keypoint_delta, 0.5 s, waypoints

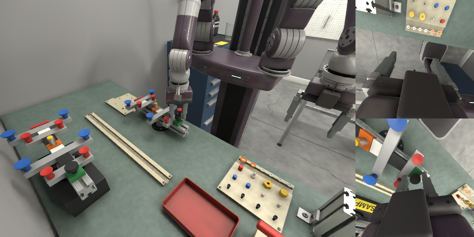R 11 391 526, 0 100 1, 99 0 12, 38. L 380 283 354, 0 100 -1, -75 1 66, 94. Base. Camera 501, 2 61 79, 100 -3 0

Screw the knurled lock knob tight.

R500501502538500452461500547 L500500500 B500500500
